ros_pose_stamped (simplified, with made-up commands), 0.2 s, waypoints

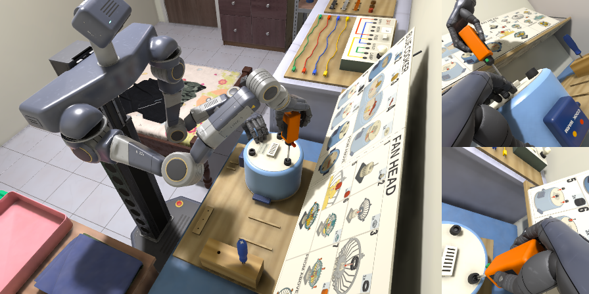R 585 113 349, 7 -1 -100, 43 90 2, 34, tips 26 21 124, 19 72 126, 3 69 125, -13 67 120, -27 66 109. L 430 197 148, 52 -51 -69, -49 49 -72, 84, tips 15 3 124, 21 -96 126, 4 -96 125, -12 -97 122, -27 -96 107. Base. Camera 758 -603 1003, -37 60 -71, 90 42 -10
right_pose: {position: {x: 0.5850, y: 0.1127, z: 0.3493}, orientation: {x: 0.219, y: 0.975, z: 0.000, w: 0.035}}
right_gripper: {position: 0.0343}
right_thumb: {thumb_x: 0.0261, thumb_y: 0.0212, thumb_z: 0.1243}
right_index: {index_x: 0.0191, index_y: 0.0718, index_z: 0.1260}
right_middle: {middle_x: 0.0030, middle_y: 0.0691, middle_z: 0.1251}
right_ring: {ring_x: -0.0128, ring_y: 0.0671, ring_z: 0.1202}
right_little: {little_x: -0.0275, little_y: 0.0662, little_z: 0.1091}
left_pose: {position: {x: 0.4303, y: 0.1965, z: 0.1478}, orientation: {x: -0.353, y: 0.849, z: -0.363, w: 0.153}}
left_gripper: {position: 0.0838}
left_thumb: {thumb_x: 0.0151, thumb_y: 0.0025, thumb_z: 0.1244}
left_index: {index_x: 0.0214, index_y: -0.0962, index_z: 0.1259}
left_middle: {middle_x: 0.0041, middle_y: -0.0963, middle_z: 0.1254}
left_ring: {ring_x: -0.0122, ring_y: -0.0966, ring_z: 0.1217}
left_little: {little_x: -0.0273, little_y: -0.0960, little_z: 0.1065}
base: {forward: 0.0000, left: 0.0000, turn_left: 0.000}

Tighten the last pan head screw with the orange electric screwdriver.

right_pose: {position: {x: 0.5839, y: 0.1136, z: 0.3549}, orientation: {x: 0.225, y: 0.974, z: -0.001, w: 0.034}}
right_gripper: {position: 0.0189}
right_thumb: {thumb_x: 0.0236, thumb_y: 0.0467, thumb_z: 0.1173}
right_index: {index_x: 0.0201, index_y: 0.0534, index_z: 0.1210}
right_middle: {middle_x: 0.0041, middle_y: 0.0608, middle_z: 0.1217}
right_ring: {ring_x: -0.0127, ring_y: 0.0667, ring_z: 0.1202}
right_little: {little_x: -0.0274, little_y: 0.0661, little_z: 0.1091}
left_pose: {position: {x: 0.4300, y: 0.1961, z: 0.1423}, orientation: {x: -0.356, y: 0.852, z: -0.355, w: 0.148}}
left_gripper: {position: 0.0688}
left_thumb: {thumb_x: 0.0151, thumb_y: 0.0033, thumb_z: 0.1239}
left_index: {index_x: 0.0212, index_y: -0.0879, index_z: 0.1265}
left_middle: {middle_x: 0.0040, middle_y: -0.0903, middle_z: 0.1251}
left_ring: {ring_x: -0.0121, ring_y: -0.0966, ring_z: 0.1217}
left_little: {little_x: -0.0283, little_y: -0.0976, little_z: 0.1057}
base: {forward: -0.0002, left: -0.0001, turn_left: 0.000}
